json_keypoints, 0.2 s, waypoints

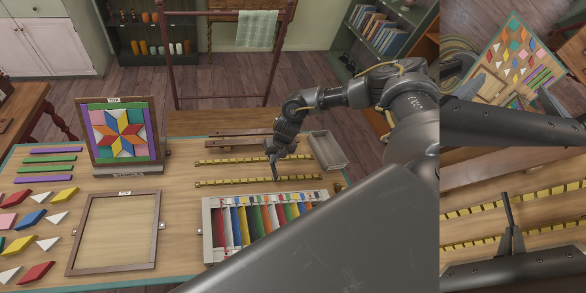R 455 -426 84, 1 0 -100, -39 -92 -1, 5. L 641 516 431, -2 -1 -100, 99 11 -2, 110. Camera 142 5 803, 52 -30 -80, -46 -89 3
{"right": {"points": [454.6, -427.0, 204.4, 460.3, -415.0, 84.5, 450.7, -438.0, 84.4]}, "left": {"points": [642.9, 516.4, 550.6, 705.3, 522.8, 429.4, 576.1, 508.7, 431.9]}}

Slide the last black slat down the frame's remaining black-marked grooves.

{"right": {"points": [409.7, -445.5, 229.5, 419.6, -427.4, 110.8, 412.0, -445.8, 109.1]}, "left": {"points": [642.3, 516.7, 549.1, 704.8, 523.3, 427.9, 575.7, 508.5, 430.3]}}
